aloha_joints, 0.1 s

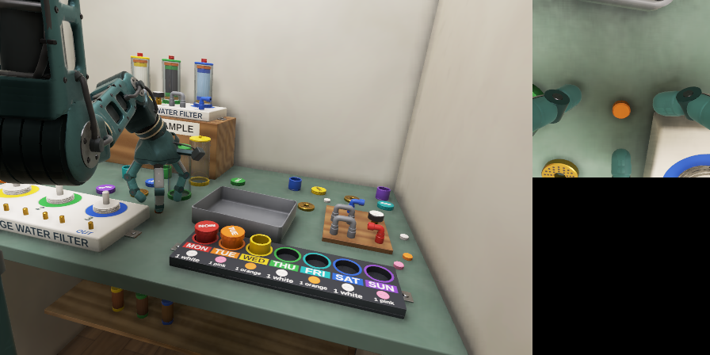R joints -20 -6 111 -29 -77 -134, 388 57 28, 0 -1 -100, -89 45 0, 67, tips 0 -48 152, 34 19 146, -34 19 146. Torso joints 785. Base. Camera -192 -297 317, 93 18 -31, 22 -97 9
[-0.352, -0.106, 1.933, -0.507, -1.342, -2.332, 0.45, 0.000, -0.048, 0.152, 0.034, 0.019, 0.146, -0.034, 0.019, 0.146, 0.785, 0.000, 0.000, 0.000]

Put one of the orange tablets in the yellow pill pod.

[-0.350, -0.109, 1.895, -0.507, -1.302, -2.313, 0.31, 0.000, -0.036, 0.141, 0.024, 0.013, 0.136, -0.024, 0.013, 0.136, 0.785, 0.000, 0.000, 0.000]
